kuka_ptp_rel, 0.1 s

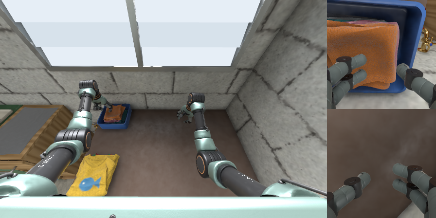R joints 27 -8 79 2 -99 -41, 578 -136 117, 10 17 -98, 70 69 19, 29, tips 0 -24 146, 12 23 147, -12 23 147. L joints 44 19 54 13 -92 -101, 641 425 151, 12 5 -99, -1 100 5, 40, tips 0 29 145, 12 -28 147, -12 -28 147. Torso joints 851. Base. Head 0 50. Camera 132 1 768, 64 0 -77, 0 -100 0

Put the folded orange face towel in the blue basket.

R: GRIP(29.6)
L: PTP_REL {A1 -0.55, A2 0.25, A3 2.57, A4 1.11, A5 -2.29, A6 1.00}
L: GRIP(40.4)
